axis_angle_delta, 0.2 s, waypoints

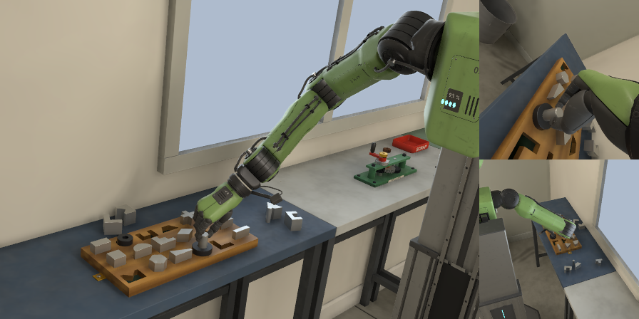R 315 -458 70, 2 -38 -93, 100 5 1, 8, tips 15 30 124, 16 61 125, 7 45 63, -10 43 55. Camera 1169 506 786, -65 -67 -37, -74 66 12

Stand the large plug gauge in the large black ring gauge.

position: 0.0 0.1 -0.9; rotation: 0.83 0.48 0.28 0.1; gripper: 0.0; thumb: 0.2 1.9 -0.6; index: 0.3 -1.6 -0.6; middle: 0.0 0.0 0.0; ring: 0.0 -0.1 0.1
